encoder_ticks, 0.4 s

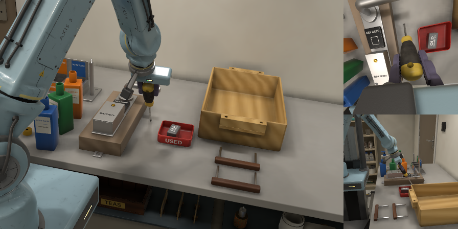R joints -53 29 21 117 -6 15 -25, 207 493 150, -3 42 -91, 100 5 -1, 32. Torso joints 512. Camera 439 -476 632, -13 86 -49, 98 19 9
1440,2377,2288,3379,1985,2220,1765,32,512

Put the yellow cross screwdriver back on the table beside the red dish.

1303,2426,2165,3224,1826,2603,1743,26,512
